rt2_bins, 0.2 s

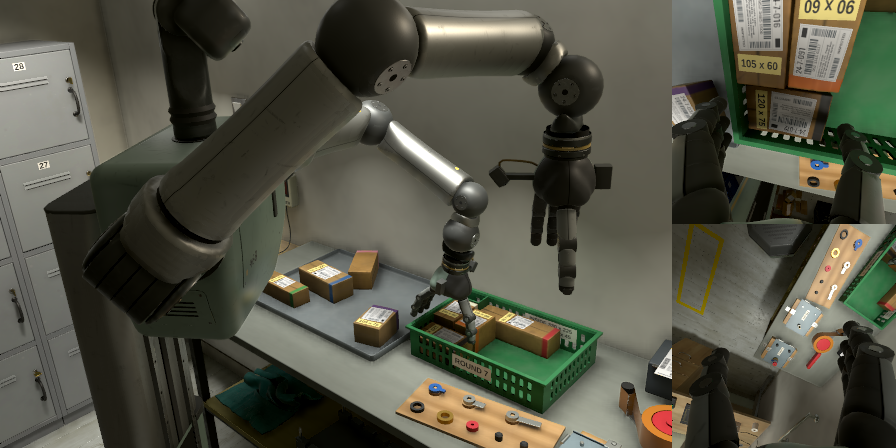R 561 -1 477, 0 0 -100, 0 100 0, 126, tips 0 -75 145, 23 74 147, 0 74 147, -23 74 147. L 391 455 97, -15 10 -98, 81 -56 -18, 126, tips 0 73 145, 23 -71 147, 0 -71 147, -23 -72 146. Base. Camera 430 -842 869, -19 91 -37, 98 18 -7

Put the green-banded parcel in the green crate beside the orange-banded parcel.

0 128 128 128 128 128 128 0 128 128 128 128 128 128 128 128 128 128 128 128 126 129 132 128 128 129 2 128 126 128 128 130 128 128 130 128 128 130 128 128 128 128
